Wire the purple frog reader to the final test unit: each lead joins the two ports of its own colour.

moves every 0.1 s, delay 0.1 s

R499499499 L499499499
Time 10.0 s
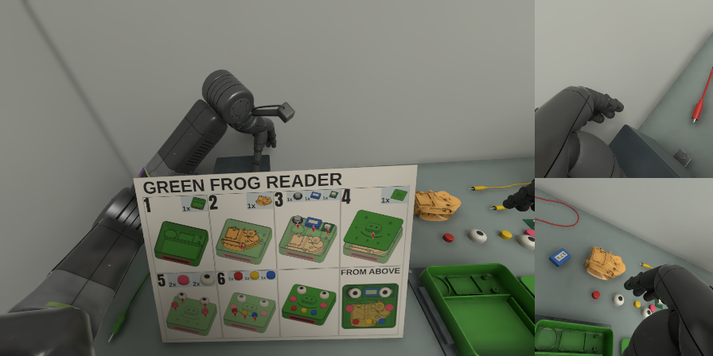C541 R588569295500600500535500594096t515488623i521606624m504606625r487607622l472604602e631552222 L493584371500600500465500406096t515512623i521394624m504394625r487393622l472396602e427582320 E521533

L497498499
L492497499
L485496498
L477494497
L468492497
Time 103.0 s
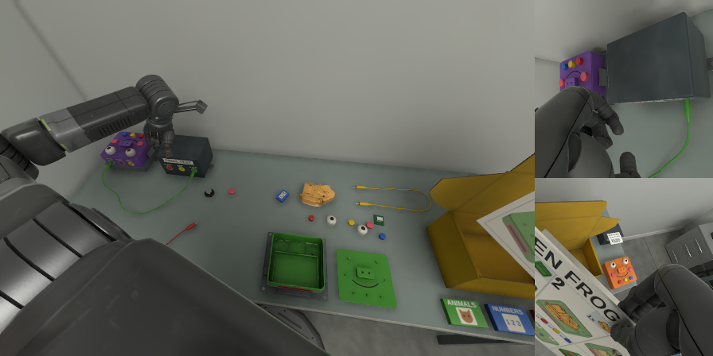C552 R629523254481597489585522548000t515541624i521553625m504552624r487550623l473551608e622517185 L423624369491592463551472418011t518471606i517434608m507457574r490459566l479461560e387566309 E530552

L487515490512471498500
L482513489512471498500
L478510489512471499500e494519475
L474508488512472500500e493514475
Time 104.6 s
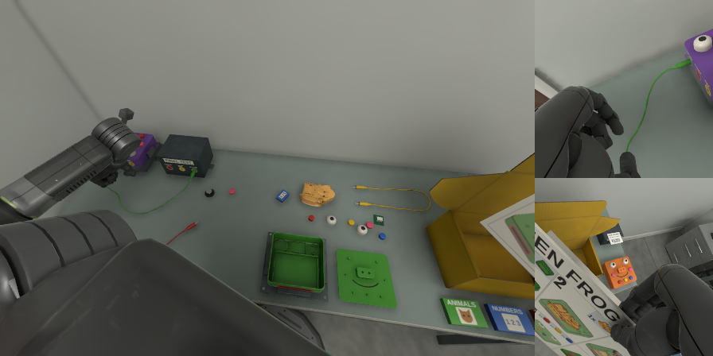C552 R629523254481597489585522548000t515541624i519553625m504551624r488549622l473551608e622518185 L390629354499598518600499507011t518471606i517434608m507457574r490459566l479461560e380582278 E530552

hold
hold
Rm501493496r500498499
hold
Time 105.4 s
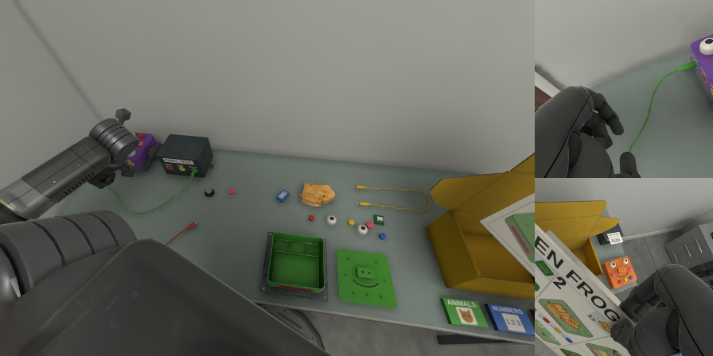C552 R629523254481597489585522548000t515540624i519553625m505551624r487549622l473551608e622517185 L389630353499598518600500510011t518471606i517434608m507457574r490459566l479461560e380582277 E530552

L484517477501486501500
L477525468501482501500e503511474
L472529462501479501500e505512471
L470532459500476500500e507514469
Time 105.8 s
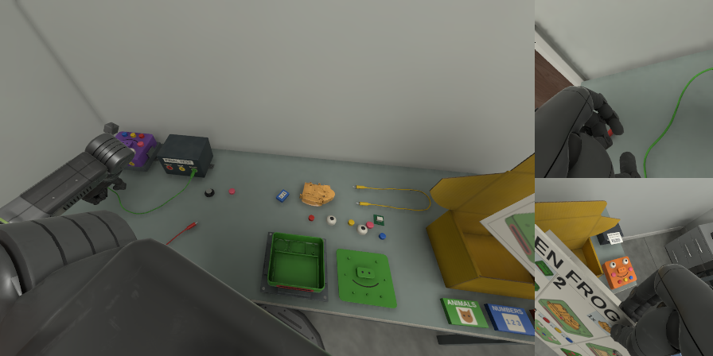C552 R629523254481597489585522548000t515541624i519553625m505552624r487549622l473551608e622517185 L383636345495598519597500525011t518471606i517434608m507457574r490459566l479461560e381586270 E530552

L471533459501476500500e510516471
L475530464501478501500e509514477
L479526470500482501500
L485519480500487501500
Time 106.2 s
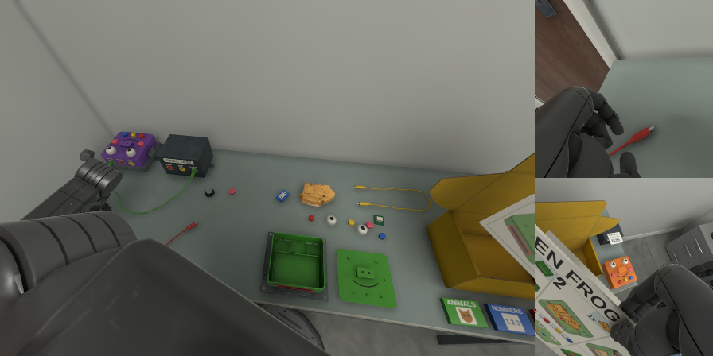C552 R629523254481597489585522548000t515541624i519553625m505552624r487549622l473551608e622517185 L370650328488598517583500556011t518471606i517434608m507457574r490459566l479461560e384592259 E530552

L490513487500491500500
L495507494500495500500
hold
hold
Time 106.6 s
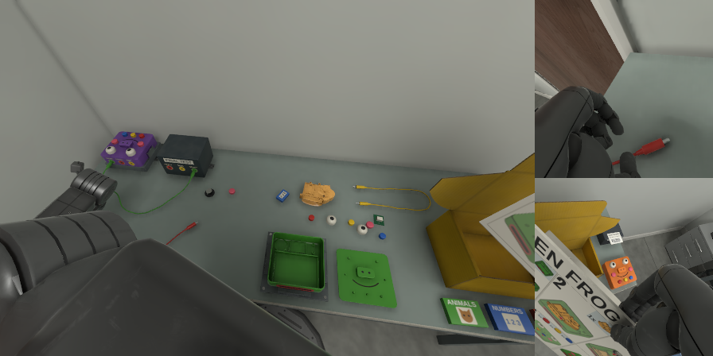C552 R629523254481597489585522548000t515541624i519553625m505552624r487549622l473551608e622517185 L366655323486598516576500565011t518471606i517434608m507457574r490459566l479461560e386595256 E530552

hold
hold
hold
hold
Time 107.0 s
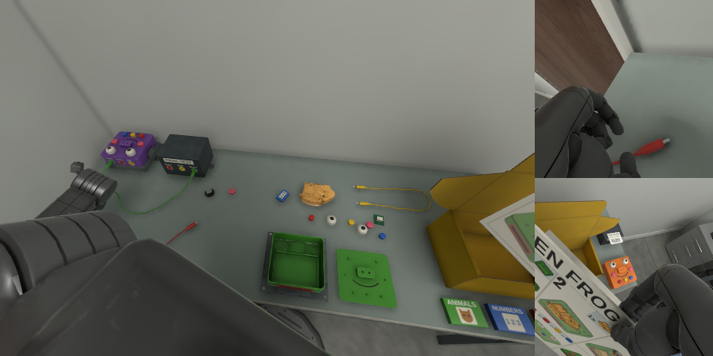C552 R629523254481597489585522548000t515541624i519553625m505552624r487549622l473551608e622517185 L366655323486598516576500565011t518471606i517434608m507457574r490459566l479461560e386595256 E530552

hold
L499503503500501500500
L497508504
L495515506500503500500
L493521507500504500500
